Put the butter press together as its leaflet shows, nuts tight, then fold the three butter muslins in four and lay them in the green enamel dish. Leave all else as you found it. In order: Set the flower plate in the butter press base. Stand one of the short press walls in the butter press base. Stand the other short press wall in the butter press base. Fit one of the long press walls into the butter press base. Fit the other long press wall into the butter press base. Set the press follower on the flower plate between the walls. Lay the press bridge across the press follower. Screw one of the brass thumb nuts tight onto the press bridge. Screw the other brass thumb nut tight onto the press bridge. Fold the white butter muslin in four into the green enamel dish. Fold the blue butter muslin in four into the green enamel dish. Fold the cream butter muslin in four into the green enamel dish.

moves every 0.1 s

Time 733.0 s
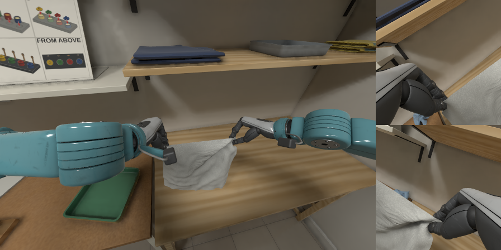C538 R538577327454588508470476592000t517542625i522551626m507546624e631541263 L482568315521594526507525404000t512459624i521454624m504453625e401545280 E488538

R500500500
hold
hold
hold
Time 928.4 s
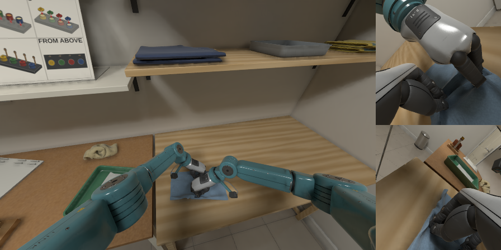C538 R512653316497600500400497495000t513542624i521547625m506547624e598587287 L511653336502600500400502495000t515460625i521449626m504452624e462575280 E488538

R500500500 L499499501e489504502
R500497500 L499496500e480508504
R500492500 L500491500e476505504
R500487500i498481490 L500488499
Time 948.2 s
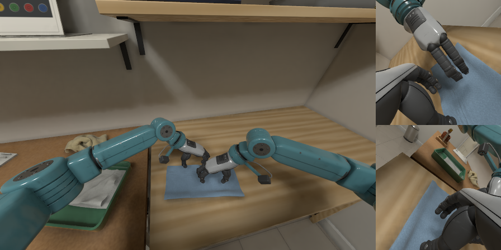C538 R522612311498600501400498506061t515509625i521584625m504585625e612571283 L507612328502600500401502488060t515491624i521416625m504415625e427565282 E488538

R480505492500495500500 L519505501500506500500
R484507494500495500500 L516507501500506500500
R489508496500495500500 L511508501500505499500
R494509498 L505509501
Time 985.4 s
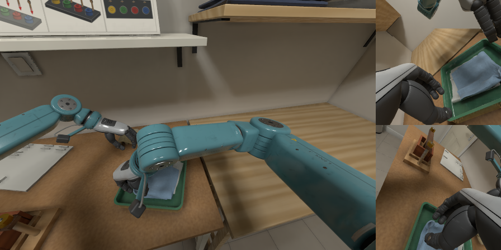C538 R463592292506600498406506533029t515525624i521569625m504569625e550557311 L439593335514599502403514481029t515475625i521431625m504431625e388551265 E488538

R503500506t500508500i500492500m500492500
R504500510t500502500i500498500m499500500
R505501513499500499500t501511497i500493498m500497499
R506502516499499498500t500502500i500496500m500496500
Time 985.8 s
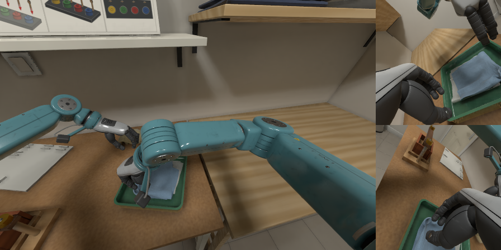C538 R464593296507600497406508532019t515530624i521563625m504566625e552557311 L439593335514599502403514481029t515475625i521431625m504431625e388551265 E488538

R507502519499498497500t500502500m500496500
R508503520i500498501m500496501
R508504521500499498500t500502501m500496500
R508505521500499497500e508496501
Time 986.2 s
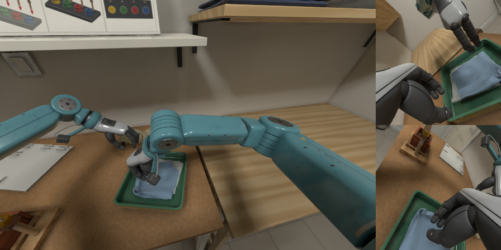C538 R467594305511599497405511530012t515533624i521559626m504561625e556556312 L439593335514599502403514481029t515475625i521431625m504431625e388551265 E488538

R508505520499498497500t500504499i500496499m500498499e507495501
R509505520499498497500t501514495i499490496m500495498
R509505520t499501500i500501500m500500501
R508507520500499498500i500504501m500501501
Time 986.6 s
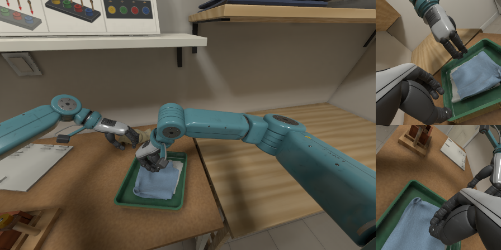C538 R471596313515599496405515528000t516541622i520553624m504556624e559555312 L439593335514599502403514481029t515475625i521431625m504431625e388551265 E488538

R508509521499499497500
R508510520499498496500t500497501
R508511520499498497500
R508513518499498497500
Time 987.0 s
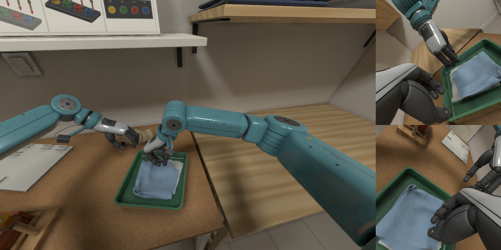C538 R475600322520598495405520525008t515535624i521558625m504559625e560556312 L439593335514599502403514481029t515475625i521431625m504431625e388551265 E488538

R508514517500499497500
R507514514500499497500
R506515513500499498500
R505518511
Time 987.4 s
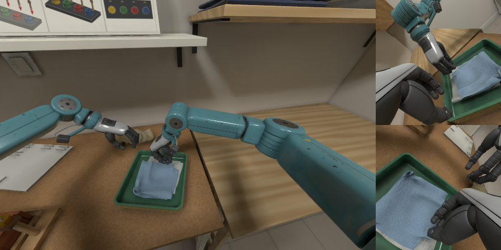C538 R478606328523597494406524523008t515535624i521558625m504559625e560558311 L439593335514599502403514481029t515475625i521431625m504431625e388551265 E488538

R504519508500500499500
R503517504
R502514502
R501511501
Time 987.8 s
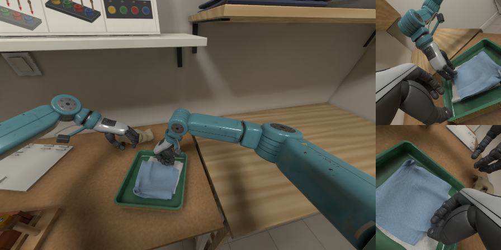C538 R479614331524597494406525523008t515535624i521558625m504559625e560562310 L439593335514599502403514481029t515475625i521431625m504431625e388551265 E488538

R501508500
R500504500
hold
hold
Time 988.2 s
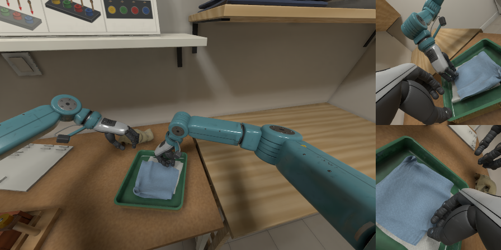C538 R480616331524597494406525523008t515535624i521558625m504559625e560563310 L439593335514599502403514481029t515475625i521431625m504431625e388551265 E488538

hold
R500501499500500501500
R500503498
R502502498
R503501497
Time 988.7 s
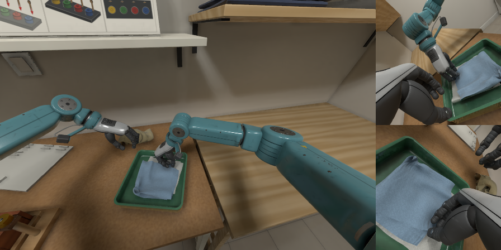C538 R480616330523597494406524523008t515535624i521558625m504559625e561563310 L439593335514599502403514481029t515475625i521431625m504431625e388551265 E488538

R504501496
R505501496
R505500496
R504500496
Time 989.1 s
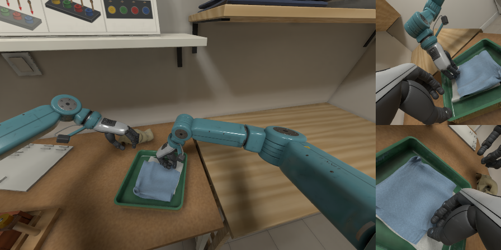C538 R482617328523597494406524523008t515535624i521558625m504559625e563564310 L439593335514599502403514481029t515475625i521431625m504431625e388551265 E488538

R503500497
R503500498
hold
hold
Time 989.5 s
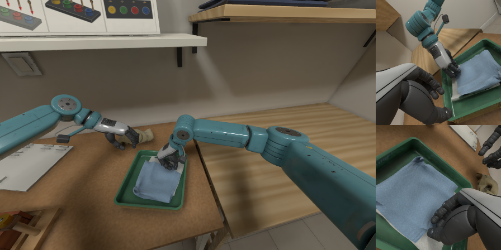C538 R483617328523597494406524523008t515535624i521558625m504559625e564564309 L439593335514599502403514481029t515475625i521431625m504431625e388551265 E488538

hold
R501496500501501503500t500494500i500505500m500505500
R501492500501502506500t500491500i500509500m500509500
R502490499502503509500e518499498
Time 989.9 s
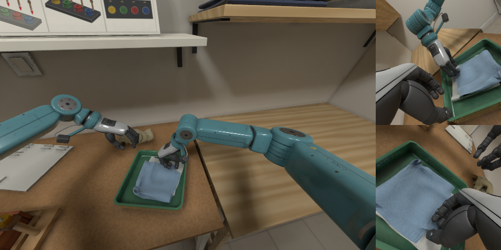C538 R483614328517598495405518525020t515529624i521564625m504565625e567564309 L439593335514599502403514481029t515475625i521431625m504431625e388551265 E488538

R502491500504504512500
R502493501504504513500
R503495502504504514500
R503497503505504514500
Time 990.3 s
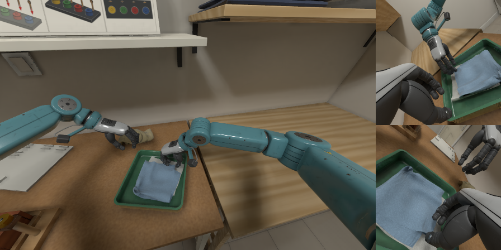C538 R483612328498600501405498532026t515527624i521567625m504567625e577566307 L439593335514599502403514481029t515475625i521431625m504431625e388551265 E488538

R504498504505503513500
R504498506504503513500
R503499507504503513500
R503500506504503511500
